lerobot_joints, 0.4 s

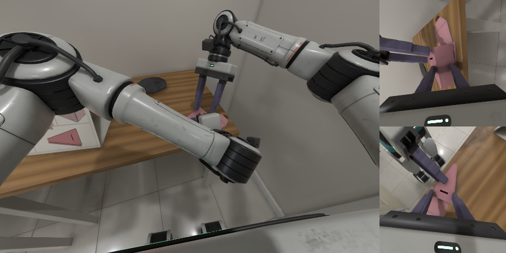R joints 93 24 -83 61 -66 104 -83, 497 -117 86, -35 26 -90, 79 60 -13, 61. L joints 102 -13 -107 107 -128 101 38, 443 -79 55, 81 10 -58, -58 -8 -81, 49. Torso joints 237. Base. Head -9 49. Camera 146 -11 404, 65 -10 -75, -15 -99 0
{"right_j1.pos": 92.6, "right_j2.pos": 24.2, "right_j3.pos": -83.4, "right_j4.pos": 61.4, "right_j5.pos": -65.6, "right_j6.pos": 104.1, "right_j7.pos": -83.3, "right_grip.pos": 48, "left_j1.pos": 101.8, "left_j2.pos": -12.7, "left_j3.pos": -107.1, "left_j4.pos": 106.8, "left_j5.pos": -127.7, "left_j6.pos": 101.3, "left_j7.pos": 38.4, "left_grip.pos": 38, "t1.pos": 236.9, "forward.pos": 0.0, "left.pos": 0.0, "turn_left.pos": 0.0, "pan.pos": -8.5, "tilt.pos": 48.6}

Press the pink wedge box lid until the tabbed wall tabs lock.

{"right_j1.pos": 91.8, "right_j2.pos": 23.7, "right_j3.pos": -84.2, "right_j4.pos": 60.7, "right_j5.pos": -65.7, "right_j6.pos": 105.3, "right_j7.pos": -83.4, "right_grip.pos": 47, "left_j1.pos": 101.7, "left_j2.pos": -11.8, "left_j3.pos": -106.5, "left_j4.pos": 106.4, "left_j5.pos": -126.9, "left_j6.pos": 100.2, "left_j7.pos": 37.1, "left_grip.pos": 38, "t1.pos": 236.3, "forward.pos": 0.0, "left.pos": -0.1, "turn_left.pos": 0.0, "pan.pos": -8.4, "tilt.pos": 48.6}
